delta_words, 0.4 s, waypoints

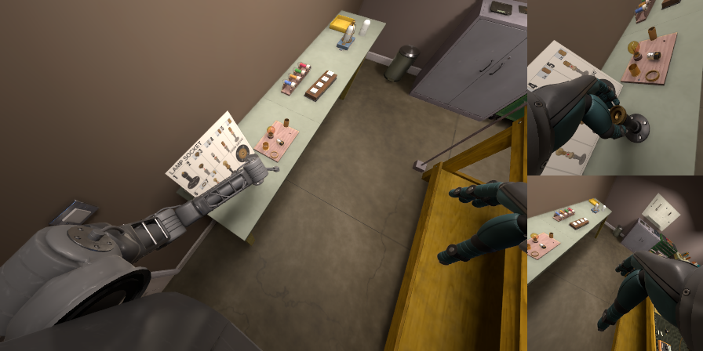R 300 282 49, 0 100 0, 57 0 82, 96, tips 15 -12 123, 21 106 124, 4 106 125, -13 107 122. L -38 770 395, 1 100 -1, 25 -1 -97, 44, tips 15 -18 124, 24 -76 125, 7 -77 126, -10 -40 66. Base. Camera 1748, 0 91 43, 100 0 0

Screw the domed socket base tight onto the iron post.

R right 0 tipaway 0 L right 2 near 2 tipnear 1 ccw 15 tipleft 1 open 1t500500500i500500500m500500500r500500500 B500500500
